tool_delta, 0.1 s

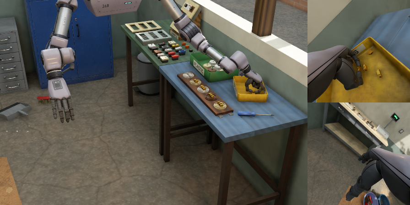R -357 822 1338, 0 100 0, 42 0 -91, 96, tips 15 -12 123, 26 105 124, 5 106 125, -16 106 122, -40 102 103. L 556 1049 1900, -1 100 0, -100 -1 5, 4, tips 14 -33 108, 22 -59 111, 5 -45 62, -12 -43 56, -28 -40 51. Base. Camera 1820, 0 50 86, 100 0 0

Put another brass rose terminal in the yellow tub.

R500500500 L501501503500500500496t504480488i498523481m500500500r500500500l500500500 B500500500
